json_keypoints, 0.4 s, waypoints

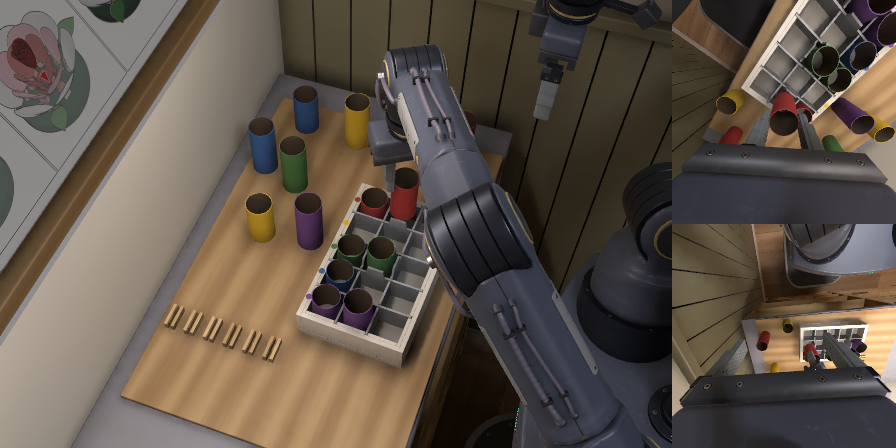R 260 -274 331, 0 0 -100, 1 100 0, 110. L 427 -186 150, 0 -1 -100, 85 53 0, 39. Base. Camera 235 605 1183, 21 -54 -82, -94 -34 -1
{"right": {"points": [258.9, -274.3, 451.0, 259.0, -338.8, 330.7, 260.0, -208.8, 331.2]}, "left": {"points": [426.6, -184.3, 269.6, 451.9, -170.2, 149.5, 402.0, -201.0, 149.7]}, "base": [0.0, 0.0, 0.000]}

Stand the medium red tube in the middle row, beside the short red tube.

{"right": {"points": [258.9, -274.0, 451.0, 259.0, -338.7, 330.8, 260.0, -208.7, 331.3]}, "left": {"points": [425.9, -184.1, 259.0, 449.2, -171.3, 138.9, 403.4, -199.6, 139.1]}, "base": [0.1, 0.0, 0.000]}
